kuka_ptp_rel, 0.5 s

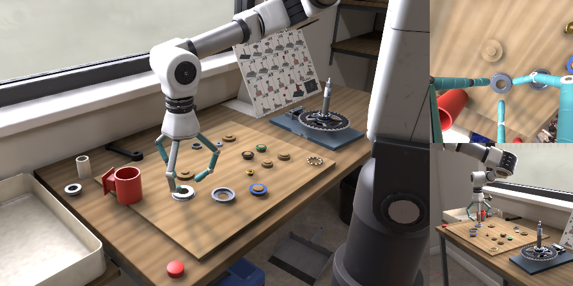R joints 54 52 -81 103 -116 76 73, 418 -201 29, 0 0 -100, -93 37 1, 53, tips 0 -33 175, 29 17 175, -29 17 175. Torso joints 501. Base. Camera 76 456 532, 33 -82 -46, -93 -37 0

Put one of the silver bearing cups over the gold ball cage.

PTP_REL {A1 -1.90, A2 -1.23, A3 -0.57, A4 -2.77, A5 -1.51, A6 -2.37, A7 -0.77}
GRIP(53.4)
